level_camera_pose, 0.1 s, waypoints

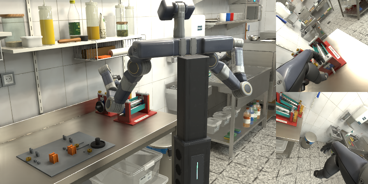R 559 407 1954, 0 100 0, -35 0 94, 70, tips 15 4 124, 24 89 126, 6 89 125, -10 41 65, -22 39 59. L -143 560 1952, -1 100 1, -66 0 -75, 37, tips 15 -21 125, 24 -73 126, 7 -72 126, -10 -40 66, -21 -39 59. Base. Camera 768, -1 26 97, 100 3 0
R640602739500600500465500594070t500500500i500500500m500500500r500500500l500500500 L464640738499600501434500425037t500500500i500500500m500500500r500500500l500500500 B500500500

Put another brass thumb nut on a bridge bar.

R640602739500600500465500594071r500500499 L453643722499600500435500424037t500501500i500499500l500500499
